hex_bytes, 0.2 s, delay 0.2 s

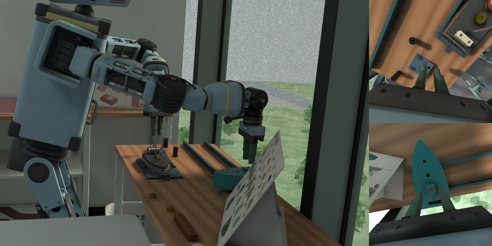R 252 473 1653, 0 100 0, -28 0 96, 40. L -85 496 2035, 2 100 -3, -80 0 -61, 18. Base. Camera 1394, 1 21 98, 100 -6 0

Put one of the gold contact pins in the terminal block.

800800800800800800A327D67DA8447FF7E07A3D53800800800
